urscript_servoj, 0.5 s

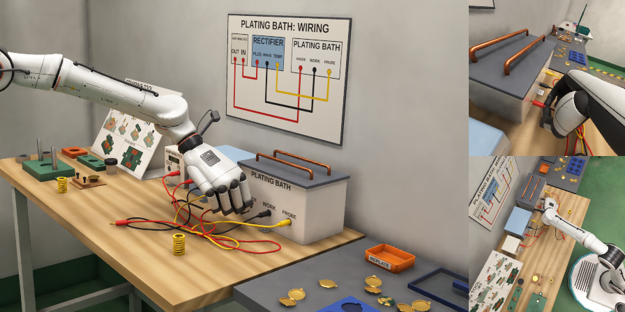R joints 20 30 82 -56 52 89, 741 -336 835, 35 1 -94, -1 -100 -1, 0, tips 24 55 154, 27 74 157, 9 62 101, -14 57 90, -30 56 81. Torso joints 318. Base. Camera -61 -1312 1323, 61 75 -26, 78 -62 2
servoj([0.3422, 0.5304, 1.4293, -0.9707, 0.9117, 1.5488])
rq_move(255)
set_thumb([0.024, 0.055, 0.154])
set_index([0.027, 0.074, 0.157])
set_middle([0.009, 0.062, 0.101])
set_ring([-0.014, 0.057, 0.090])
set_little([-0.030, 0.056, 0.081])
set_torso([0.318])
set_base([0.000, 0.000, 0.0000])

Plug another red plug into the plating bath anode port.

servoj([0.3312, 0.5842, 1.3444, -0.9648, 0.9452, 1.5197])
set_thumb([0.028, 0.079, 0.141])
set_index([0.032, 0.051, 0.141])
set_middle([0.009, 0.062, 0.094])
set_ring([-0.014, 0.058, 0.084])
set_little([-0.030, 0.058, 0.076])
set_base([0.000, 0.000, -0.0007])
